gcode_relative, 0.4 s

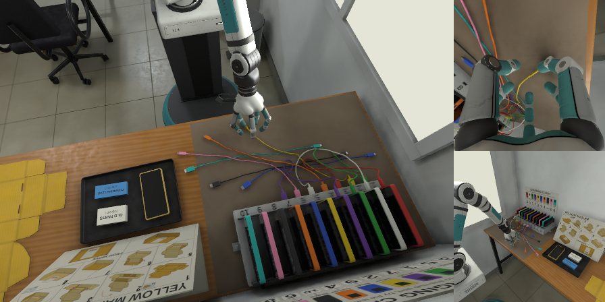R 571 152 857, 38 5 -92, -24 97 -5, 61, tips 0 -39 147, 34 -10 145, 23 31 146, -23 31 147, -37 -12 146. Base. Camera 953 2 1599, -38 6 -92, 20 98 -2

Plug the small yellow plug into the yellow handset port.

G91 G1 X1.9 Y-3.7 Z0.4 A4.7 B2.9 C0.0 S60.9
M100 (index) 2.1 -1.1 0.5
